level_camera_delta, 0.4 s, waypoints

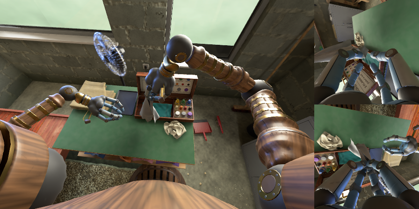R -29 495 359, -35 94 3, -61 -25 75, 0, tips 0 -8 179, 9 2 180, -1 12 185, -10 2 183. L -238 675 357, 79 60 -12, -52 56 -64, 39, tips 0 29 179, 29 0 179, 0 -29 179, -29 0 179. Camera 1707, 0 85 53, 100 0 0

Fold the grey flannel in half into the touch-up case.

R500499501500500499499t500527481i462499470m501453467r544497468 L505513498499502491501t500500500i499500500m500500500r501500500
